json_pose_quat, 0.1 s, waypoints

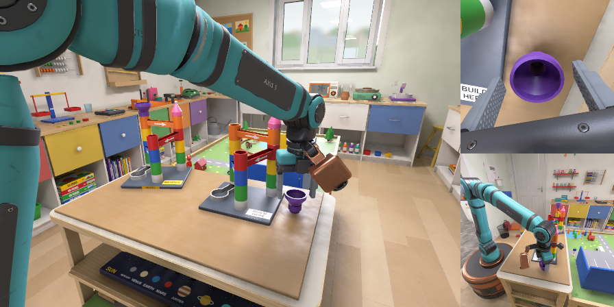R 748 39 825, 0 0 -100, 77 -64 0, 78. Camera 221 -291 1151, 63 71 -33, 75 -67 -2
{"arm": {"position": [0.748, 0.039, 0.825], "rotation": [0.002, -0.906, -0.422, 0.000], "gripper": 0.078}}

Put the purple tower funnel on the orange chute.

{"arm": {"position": [0.748, 0.039, 0.816]}}
